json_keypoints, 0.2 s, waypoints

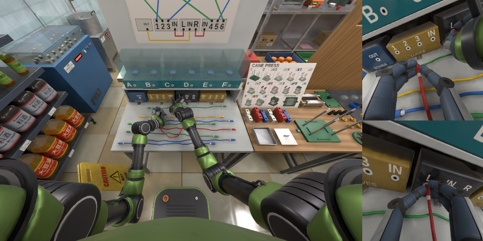R 725 19 874, 94 -11 -31, 2 -92 40, 4, tips 0 -1 145, 12 20 147, -12 22 149. L 622 132 877, 94 -2 -34, -16 -90 -39, 4, tips 0 2 149, 12 -19 147, -12 -19 149. Base. Head 0 55. Camera 105 1 1503, 57 0 -82, 0 -100 0
{"right": {"points": [611.5, 32.4, 911.7, 724.6, 30.0, 869.7, 725.1, 7.7, 879.3], "thumb": [0.0, -0.7, 144.8], "index": [11.5, 19.6, 146.9], "middle": [-11.5, 21.8, 149.2]}, "left": {"points": [508.8, 134.7, 917.2, 619.7, 121.5, 871.8, 623.5, 143.0, 881.2], "thumb": [0.0, 1.7, 148.7], "index": [11.5, -19.3, 146.5], "middle": [-11.5, -19.0, 148.9]}, "base": [0.0, 0.0, 0.000], "head": [-0.002, 0.958]}

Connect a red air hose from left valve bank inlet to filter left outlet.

{"right": {"points": [609.8, 29.0, 909.0, 723.5, 31.1, 867.8, 724.3, 3.8, 879.6], "thumb": [0.0, -3.7, 143.8], "index": [11.5, 23.6, 146.9], "middle": [-11.5, 24.8, 148.2]}, "left": {"points": [508.7, 134.5, 917.3, 619.9, 123.0, 872.6, 623.1, 141.1, 880.5], "thumb": [0.0, -11.2, 142.8], "index": [11.5, -19.4, 146.5], "middle": [-11.5, 2.3, 140.7]}}
